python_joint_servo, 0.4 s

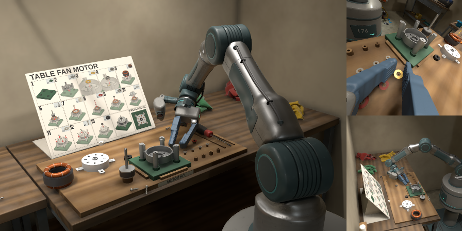R joints 17 54 75 29 99 21, 548 -38 38, -49 66 -57, 76 64 9, 19. Torso joints 52. Base. Camera -441 611 579, 78 -51 -35, -56 -83 -2
arm.servo_j([0.305, 0.938, 1.309, 0.508, 1.731, 0.372])
arm.gripper.move(0.019)
torso.move(0.052)
base.move(0.000, 0.000, 0.000)

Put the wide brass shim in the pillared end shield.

arm.servo_j([0.266, 0.834, 1.336, 0.499, 1.808, 0.394])
arm.gripper.move(0.016)
